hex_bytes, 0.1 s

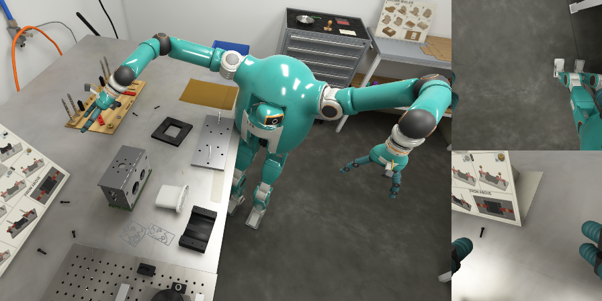R -482 701 729, -64 65 -40, -26 30 92, 102, tips 0 -61 146, 12 59 147, -12 59 147. L 487 611 446, 0 100 -1, -86 0 51, 126, tips 0 75 145, 12 -74 147, -12 -74 147. Base. Camera 1804, 6 75 66, 100 -8 0

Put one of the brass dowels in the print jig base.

8118D08177D37D47AB4D08008127FE8007D37FD8007D27FD800800800800800800000800800800800800800800800800800800800
